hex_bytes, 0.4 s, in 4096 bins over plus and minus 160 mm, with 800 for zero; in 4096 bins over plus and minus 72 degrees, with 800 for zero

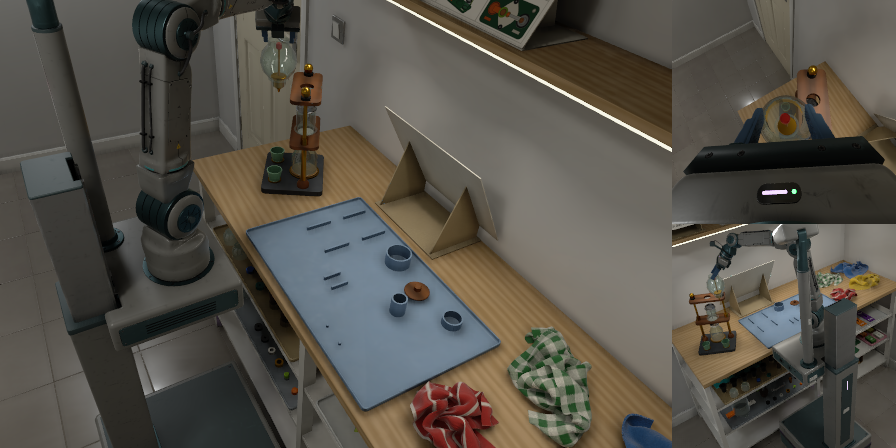R -120 523 1437, -4 75 66, 100 0 5, 59. Base. Camera 1024, 4 63 78, 100 -7 0

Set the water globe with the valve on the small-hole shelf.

9229C6931800800800850800800800
